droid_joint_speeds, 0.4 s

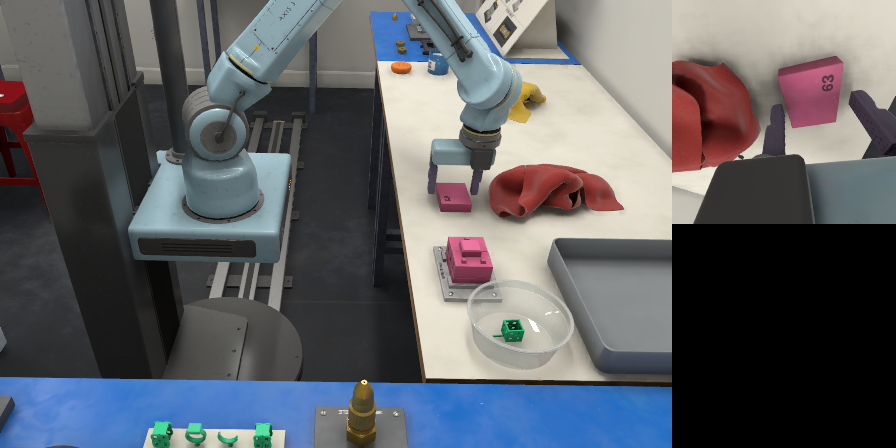R joints -17 35 -43 106 14 59 34, 534 -115 31, 0 -1 -100, -100 0 0, 65. Torso joints 376. Camera 296 -1022 583, 0 82 -58, 100 2 2

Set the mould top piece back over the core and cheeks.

[0.02, 0.03, 0.03, 0.05, 0.07, -0.09, -0.01, 0.10, 0.000]
